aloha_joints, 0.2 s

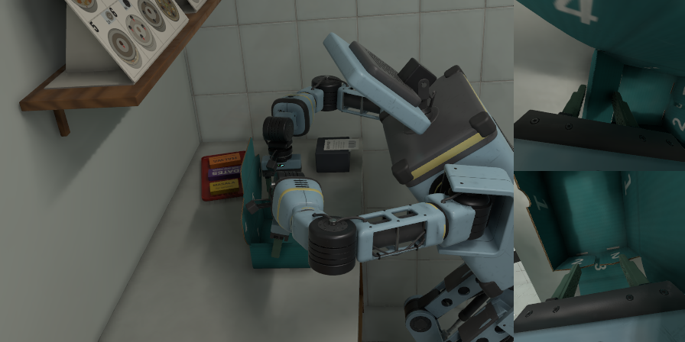R joints 127 36 -89 105 97 -88 -20, 501 -131 904, 0 9 -100, 100 -2 0, 70. L joints 131 33 -98 111 83 -74 75, 516 87 883, 25 -13 -96, -9 -99 11, 48. Torso joints 335. Base. Camera 360 1433 1862, 12 -87 -48, -99 -7 -11
[2.288, 0.573, -1.714, 1.937, 1.456, -1.286, 1.314, 0.43, 2.223, 0.632, -1.558, 1.828, 1.690, -1.533, -0.354, 0.63, 0.335, 0.000, 0.000, 0.000]

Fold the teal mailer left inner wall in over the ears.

[2.333, 0.493, -1.835, 2.008, 1.217, -1.360, 1.531, 0.25, 2.218, 0.631, -1.563, 1.827, 1.688, -1.533, -0.356, 0.63, 0.333, 0.000, 0.000, 0.000]
